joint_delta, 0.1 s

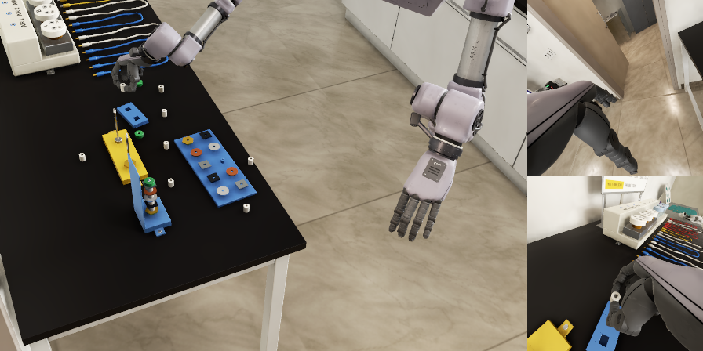R joints -20 41 84 -1 -57 132, 332 -644 91, 43 -2 -90, -25 -96 -10, 4, tips 15 32 108, 22 56 109, 5 45 64, -12 42 58, -27 39 53. L joints 13 7 122 7 -98 4, 494 296 315, 0 0 -100, -100 0 0, 96, tips 15 12 123, 26 -105 124, 5 -106 125, -16 -106 122, -40 -102 103. Torso joints 613. Base. Camera 1436 496 1285, -62 -36 -70, -55 83 5

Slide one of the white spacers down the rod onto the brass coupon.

R550461536478427463496t501504499i500496498m500500500r500500500l500500500 L500500500501500501500 B500500500
